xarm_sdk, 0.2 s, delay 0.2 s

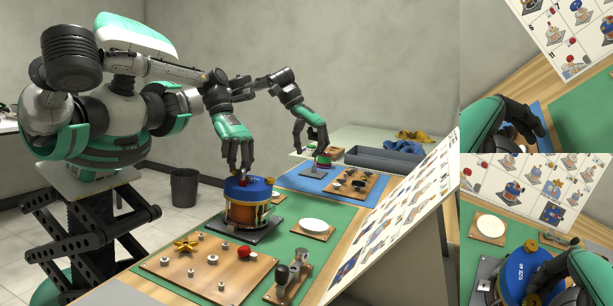R 546 -10 117, -1 1 -100, 92 -40 -1, 15, tips 14 32 124, 23 61 125, 6 62 124, -10 42 56, -22 42 51. L 636 235 132, 0 0 -100, -100 -9 0, 29, tips 15 -24 124, 24 -69 125, 6 -69 125, -10 -40 66, -22 -40 59. Base. Camera 923 -683 356, -49 83 -25, 85 52 5
right.set_servo_cartesian([545.9, -9.6, 116.8, -179.3, -0.4, 66.3])
right.set_gripper_position(132)
right.move_thumb(14.2, 31.6, 123.8)
right.move_index(23.3, 61.2, 125.0)
right.move_middle(5.8, 61.8, 124.4)
right.move_ring(-10.2, 41.5, 56.3)
right.move_little(-21.8, 41.7, 51.2)
left.set_servo_cartesian([636.4, 234.8, 132.0, -179.9, 0.1, -85.0])
left.set_gripper_position(259)
left.move_thumb(14.9, -24.5, 124.2)
left.move_index(23.7, -68.7, 125.0)
left.move_middle(6.5, -68.6, 125.0)
left.move_ring(-10.1, -40.1, 66.3)
left.move_little(-21.9, -39.5, 59.2)
base.move(0.0, 0.0, 0.0)

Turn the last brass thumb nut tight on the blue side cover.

right.set_servo_cartesian([546.7, -9.7, 117.2, -179.8, 0.6, 17.0])
right.set_gripper_position(0)
right.move_thumb(20.2, 57.6, 113.8)
right.move_index(21.3, 48.2, 120.0)
right.move_middle(5.8, 49.8, 119.4)
right.move_ring(-10.2, 43.3, 55.5)
right.move_little(-21.2, 41.2, 52.0)
left.set_servo_cartesian([636.5, 235.0, 132.0, -179.9, 0.0, -85.0])
left.set_gripper_position(260)
left.move_thumb(15.1, -23.9, 124.9)
left.move_index(23.7, -68.8, 124.9)
left.move_middle(6.0, -69.1, 125.9)
left.move_ring(-10.2, -40.2, 66.4)
left.move_little(-21.2, -39.5, 58.4)
base.move(0.0, -0.1, 0.0)
